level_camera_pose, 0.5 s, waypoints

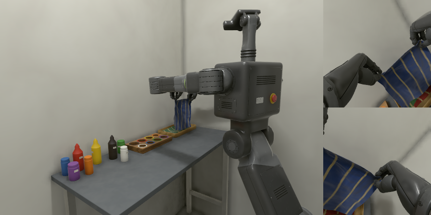R 222 200 1594, -39 86 33, -57 -50 65, 0, tips 14 45 121, 20 56 125, 3 54 124, -13 51 122, -28 54 109. L 102 159 1449, -25 88 39, 46 47 -76, 0, tips 14 -40 124, 22 -51 126, 4 -49 125, -12 -50 121, -27 -49 109. Base. Camera 448, 0 16 99, 100 3 0
R556550648461586533443450565000t500500500i500500500m500500500r500500500l500500500 L525540612475588539546547424000t500500500i500500500m500500500r500500500l500500500 B500500500

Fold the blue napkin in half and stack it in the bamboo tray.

R556543649465588531434453559000t503508497i500493497m500497499l500501500 L527540611476588540544547423000t503484494i498512495m500503498r499500501l500499500
